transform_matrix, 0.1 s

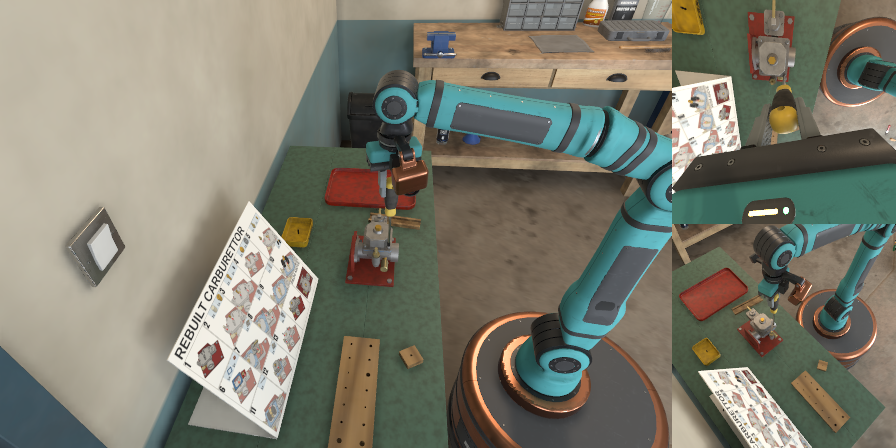R 554 105 291, 0 0 -100, -83 -55 0, 31. Camera 338 846 871, 33 -67 -66, -91 -41 -4
matrix: 0.554 -0.833 -0.003 0.554 -0.833 -0.554 -0.002 0.105 0.000 0.004 -1.000 0.291; gripper: 0.031

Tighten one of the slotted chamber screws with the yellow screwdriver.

matrix: 0.554 -0.833 -0.002 0.554 -0.833 -0.554 -0.002 0.104 0.001 0.003 -1.000 0.288; gripper: 0.022
